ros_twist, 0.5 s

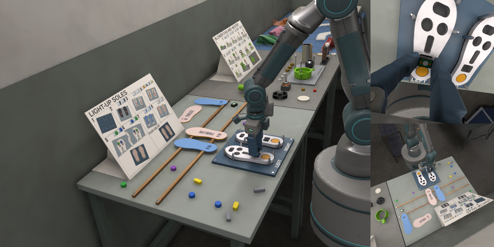R 359 121 856, 4 -12 -99, 23 -97 12, 31. Base. Camera -283 1122 1594, 63 -62 -46, -73 -67 -10

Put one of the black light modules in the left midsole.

twist: {linear: {x: 0.000, y: -0.002, z: -0.015}, angular: {x: 0.01, y: 0.02, z: -0.02}}
gripper: {position: 0.028}
cmd_vel: {linear: {x: 0.000, y: 0.000}, angular: {z: 0.000}}
